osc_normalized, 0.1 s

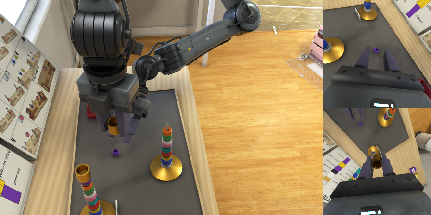R 572 -212 285, 0 0 -100, 67 74 0, 29. L 417 -173 60, 50 -60 -62, -77 -64 0, 41. Base. Camera 973 -292 738, -64 29 -71, 41 91 0

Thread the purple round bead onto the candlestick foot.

[0.000, 0.000, 0.000, 0.000, 0.000, 0.000, 1.00, 0.015, -0.021, -0.020, 0.000, 0.000, 0.000, 0.12, 0.000, 0.000, 0.000]
